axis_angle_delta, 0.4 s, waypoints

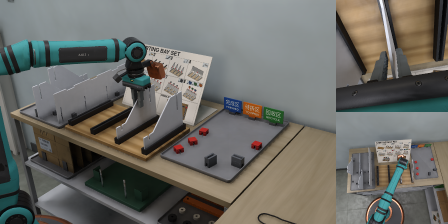R 478 -355 139, 0 0 -100, 20 98 0, 18. Base. Camera -789 -1164 827, 79 42 -44, 45 -89 -5

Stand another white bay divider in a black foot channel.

position: 0.1 1.0 8.6; rotation: 0.00 -0.01 1.00 3.5
base: 0.0 0.0 0.0
